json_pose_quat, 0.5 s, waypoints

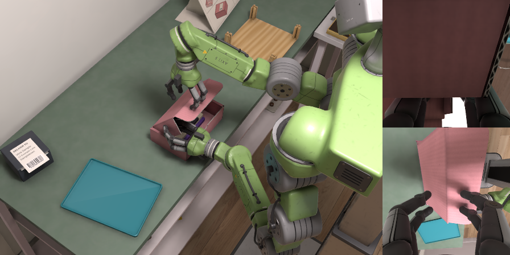R 517 -10 209, -4 0 -100, -100 0 4, 56, tips 19 -36 147, 18 35 146, -18 35 146, -18 -37 146. L 535 63 105, 99 10 -6, -10 99 -7, 0, tips 18 10 145, 18 -2 145, -18 -6 145, -18 6 146. Base. Camera -34 810 1365, 33 -51 -80, -82 -57 3
{"right": {"position": [0.517, -0.010, 0.209], "rotation": [0.012, 0.708, -0.706, -0.013], "gripper": 0.056, "thumb": [0.019, -0.036, 0.147], "index": [0.018, 0.035, 0.146], "middle": [-0.018, 0.035, 0.146], "ring": [-0.018, -0.037, 0.146]}, "left": {"position": [0.535, 0.063, 0.105], "rotation": [0.684, -0.061, 0.727, 0.009], "gripper": 0.000, "thumb": [0.018, 0.010, 0.145], "index": [0.018, -0.002, 0.145], "middle": [-0.018, -0.006, 0.145], "ring": [-0.018, 0.006, 0.146]}, "base": [0.000, 0.000, 0.000]}

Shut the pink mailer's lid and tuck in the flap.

{"right": {"position": [0.525, -0.010, 0.165], "rotation": [0.081, 0.703, -0.702, -0.081], "gripper": 0.057, "index": [0.018, 0.037, 0.146], "middle": [-0.018, 0.037, 0.147]}, "left": {"position": [0.537, 0.063, 0.107], "rotation": [0.681, -0.063, 0.729, 0.008], "thumb": [0.018, -0.016, 0.130], "index": [0.018, 0.031, 0.120], "middle": [-0.018, 0.031, 0.118], "ring": [-0.018, -0.032, 0.117]}}
